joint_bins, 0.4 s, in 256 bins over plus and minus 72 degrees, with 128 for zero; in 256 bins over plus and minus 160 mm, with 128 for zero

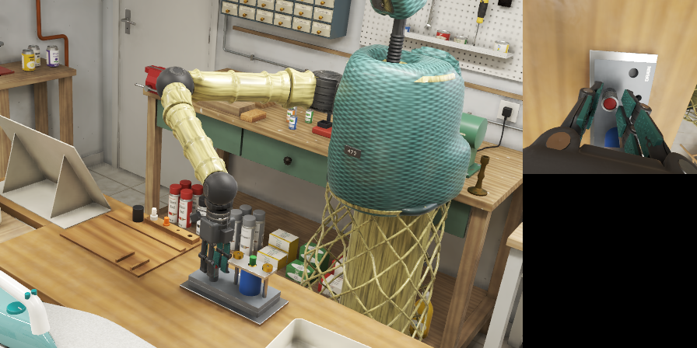R joints 95 30 72 100 -89 -74 -16, 736 -39 85, 0 0 -100, -100 9 0, 34. Torso joints 696. Camera 1878 1053 1042, -70 -59 -39, -67 74 9

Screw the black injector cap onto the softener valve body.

134 129 131 130 134 123 127 78 125
